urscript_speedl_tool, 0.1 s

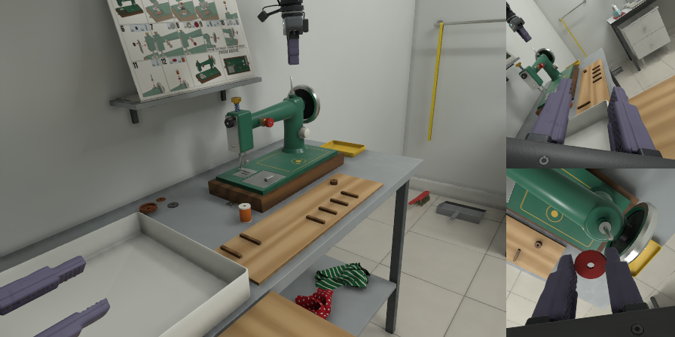R 117 99 1142, 0 100 0, 0 0 100, 31. L -182 223 277, 68 0 73, 53 69 -49, 38. Base. Camera 449, -3 36 93, 100 7 0

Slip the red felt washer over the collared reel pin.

speedl(in_tool([0.014, 0.056, 0.005, 0.02, 0.02, -0.12]), a=5) # right
rq_move(180) # right
speedl(in_tool([0.000, 0.000, 0.000, 0.00, 0.00, 0.00]), a=5) # left
rq_move(152) # left
set_base([0.000, 0.000, 0.00])
